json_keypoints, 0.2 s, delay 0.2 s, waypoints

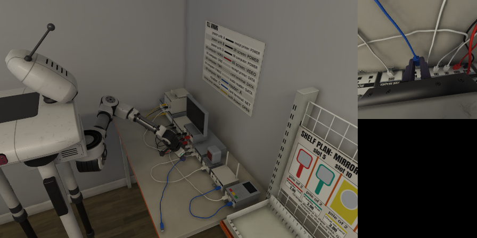R 736 141 850, 41 8 -91, -19 98 0, 14. Base. Camera 280 -862 1850, 33 77 -55, 92 -39 0
{"arm": {"points": [685.8, 131.1, 959.0, 738.8, 124.6, 850.2, 732.3, 157.8, 850.3]}, "base": [0.0, 0.0, 0.000]}

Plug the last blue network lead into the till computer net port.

{"arm": {"points": [730.0, 139.0, 944.6, 781.3, 129.3, 836.1, 781.2, 149.3, 836.1]}, "base": [0.2, -0.5, 0.000]}
